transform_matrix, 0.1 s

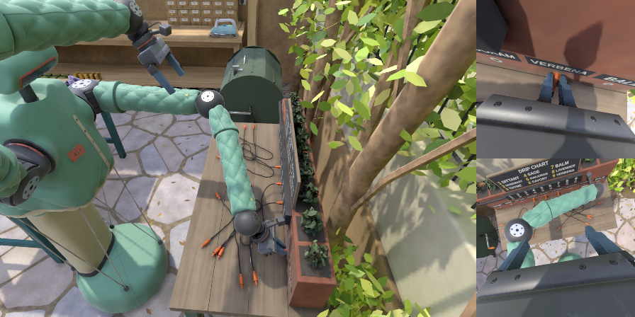R 555 32 1381, 50 0 -87, 1 -100 0, 110. L 932 -225 853, 64 0 -77, 1 -100 0, 13. Base. Camera 817 -718 1761, -7 73 -68, 100 8 -1
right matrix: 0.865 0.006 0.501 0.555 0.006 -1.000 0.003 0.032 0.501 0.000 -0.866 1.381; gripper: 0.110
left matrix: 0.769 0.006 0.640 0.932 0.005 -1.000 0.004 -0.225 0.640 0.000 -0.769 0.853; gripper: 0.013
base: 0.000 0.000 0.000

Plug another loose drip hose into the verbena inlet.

right matrix: 0.866 0.006 0.500 0.556 0.006 -1.000 0.003 0.032 0.500 0.001 -0.866 1.381
left matrix: 0.759 0.004 0.651 0.934 0.005 -1.000 0.000 -0.225 0.651 0.004 -0.759 0.852; gripper: 0.026
